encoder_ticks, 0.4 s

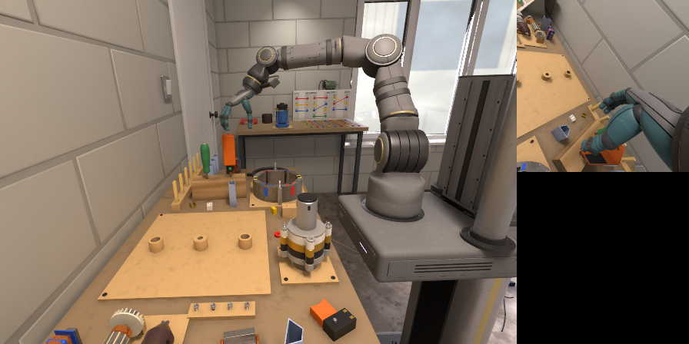R joints -81 -29 -97 91 -4 55 -41, 471 -181 259, 1 1 -100, 95 31 2, 60, tips 13 3 105, 20 75 106, 5 75 106. Torso joints 556. Base. Camera 418 614 383, -1 -94 -33, -100 2 -3
1122,1719,941,3082,1997,2675,1582,60,13,3,105,20,75,106,5,75,106,556,0,0,2048

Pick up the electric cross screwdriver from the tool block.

892,1656,724,2891,1879,2675,1748,60,13,3,105,20,75,106,5,75,105,556,0,0,2048
